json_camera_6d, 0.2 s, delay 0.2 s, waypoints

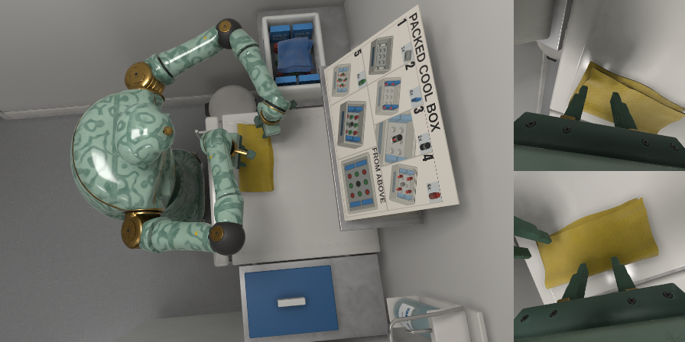R -47 -47 1246, 34 17 92, -7 98 -16, 41. L 23 -148 1276, -15 22 96, 28 94 -17, 41. Base. Camera 1277, 0 -21 -98
{"right": {"position": [-0.047, -0.047, 1.246], "rotation": [0.936, 0.014, -0.351, -0.073, 0.985, -0.157], "gripper": 0.041}, "left": {"position": [0.023, -0.148, 1.276], "rotation": [0.946, -0.247, 0.208, 0.285, 0.942, -0.175], "gripper": 0.041}, "base": [0.000, 0.000, 0.000]}

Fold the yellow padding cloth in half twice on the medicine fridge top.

{"right": {"position": [-0.051, -0.127, 1.271], "rotation": [0.936, -0.121, -0.330, 0.058, 0.979, -0.194], "gripper": 0.041}, "left": {"position": [0.026, -0.146, 1.278], "rotation": [0.981, -0.051, 0.188, 0.089, 0.976, -0.199], "gripper": 0.041}, "base": [0.000, 0.000, 0.000]}
